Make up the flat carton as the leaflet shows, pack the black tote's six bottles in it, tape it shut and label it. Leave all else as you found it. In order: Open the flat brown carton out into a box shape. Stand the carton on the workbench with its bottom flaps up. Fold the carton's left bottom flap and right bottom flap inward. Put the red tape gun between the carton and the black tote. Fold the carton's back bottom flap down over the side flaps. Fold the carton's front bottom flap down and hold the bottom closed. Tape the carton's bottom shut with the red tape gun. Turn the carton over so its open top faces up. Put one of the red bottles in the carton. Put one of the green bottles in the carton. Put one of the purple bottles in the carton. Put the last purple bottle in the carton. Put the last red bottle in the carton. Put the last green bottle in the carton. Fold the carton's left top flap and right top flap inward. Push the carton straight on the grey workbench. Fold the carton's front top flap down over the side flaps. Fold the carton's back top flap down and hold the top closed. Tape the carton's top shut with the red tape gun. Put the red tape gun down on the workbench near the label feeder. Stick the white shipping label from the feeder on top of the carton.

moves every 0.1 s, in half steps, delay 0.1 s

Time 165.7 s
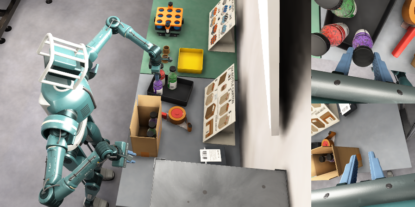C554 R467872441553581525490535407024e382859389 L495919606507600499487500401040e429850647

L500500500500500500490
L500500500500500500490
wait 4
L500474502
L500444502498500500500e489482504
L497418495496500499500e487474503
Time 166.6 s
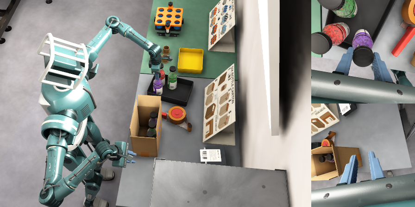C554 R467872441553581525490535407024e382859389 L494914606507600499487499401039e428848647

L494402490496500499500
L493398478496500499500
L491400467494500499500
L489404459494500499500
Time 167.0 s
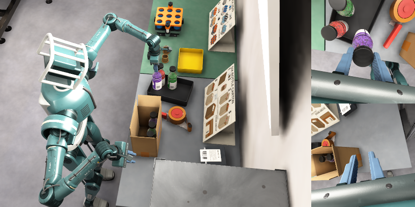C554 R467872441553581525490535407024e382859389 L493892602507600495487496401039e427843647

L485406456492500498500
L486406454492500498500e507462485
L486406454492500498500e508458481
L486406452494500499500e511458478
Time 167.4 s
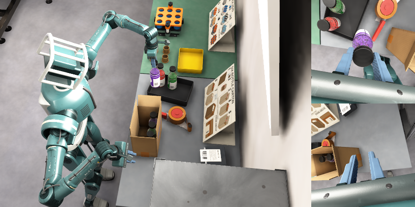C554 R467872441553581525490535407024e382859389 L490871592508599489487490401039e429835644

L487410450494500499500e512460476
L484414441495500497500e515458471
L482424433494500499500e516458467
L481434422494500499500e519456461
